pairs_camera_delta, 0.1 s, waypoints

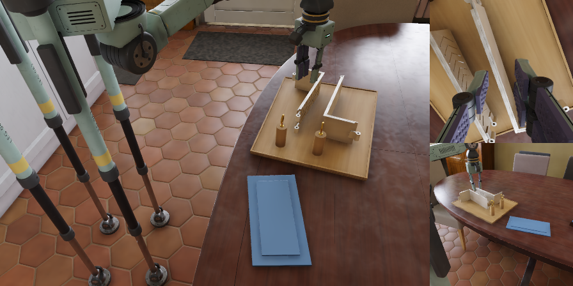R 256 -190 922, 7 75 65, -64 -47 61, 27. Base. Camera 1431, -7 -72 -69

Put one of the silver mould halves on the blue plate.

position x=+31 y=-5 z=+30 rotation rx=+1.4 ry=-12.4 rz=-11.3 | base forward=+0 left=+0 turn_left=+0.0
